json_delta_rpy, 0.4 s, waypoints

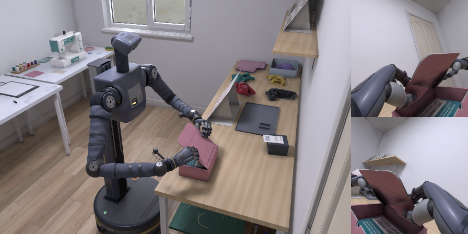R 530 -108 143, 26 82 -51, 54 31 78, 10, tips 15 31 124, 21 58 124, 4 55 127, -12 52 122, -28 54 109. L 512 71 143, 41 -76 -51, -59 20 -78, 10, tips 16 -30 125, 21 -57 123, 6 -54 127, -12 -51 122, -27 -53 109. Base. Camera 995 -1277 1085, -38 78 -50, 90 43 -1

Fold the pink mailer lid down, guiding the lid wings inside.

{"right": {"position": {"x": 0.7, "y": -24.9, "z": -4.6}, "rotation": {"roll": 0.0, "pitch": 0.1, "yaw": 0.0}, "grip": 0.53, "thumb": {"thumb_x": 0.0, "thumb_y": -18.4, "thumb_z": -0.3}, "index": {"index_x": 0.0, "index_y": 23.9, "index_z": 1.4}, "middle": {"middle_x": 0.1, "middle_y": 24.5, "middle_z": -2.3}, "ring": {"ring_x": 0.0, "ring_y": 21.4, "ring_z": 0.0}, "little": {"little_x": -1.1, "little_y": 21.6, "little_z": 0.1}}, "left": {"position": {"x": 1.4, "y": -0.5, "z": -2.4}, "rotation": {"roll": -2.2, "pitch": 3.2, "yaw": 0.9}, "grip": 0.15, "thumb": {"thumb_x": 0.0, "thumb_y": 2.0, "thumb_z": -1.0}, "index": {"index_x": 0.0, "index_y": -3.0, "index_z": 0.0}, "middle": {"middle_x": 0.8, "middle_y": -1.6, "middle_z": -1.2}, "ring": {"ring_x": 0.0, "ring_y": -3.6, "ring_z": 0.1}, "little": {"little_x": -0.1, "little_y": -3.6, "little_z": 0.0}}, "base": {"forward": 0.2, "left": 0.0, "turn_left": 0.0}}
